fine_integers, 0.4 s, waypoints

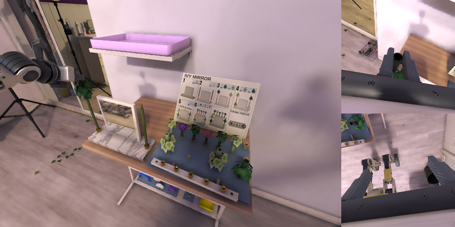R 387 -300 413, 0 0 -100, 0 -100 0, 110. L 501 571 310, 85 27 -45, 30 -95 -1, 17. Base. Head 21 35. Camera 122 32 516, 77 29 -57, 36 -93 0
38745,-30048,41333,31413,6,1,11000,50089,57111,30975,-25207,-3782,-15418,1741,0,0,0,3667,6099

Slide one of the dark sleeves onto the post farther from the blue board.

38749,-30047,41332,31412,5,-2,11000,50054,57139,19679,-25213,-3784,-15414,1464,-9,3,0,3653,6098
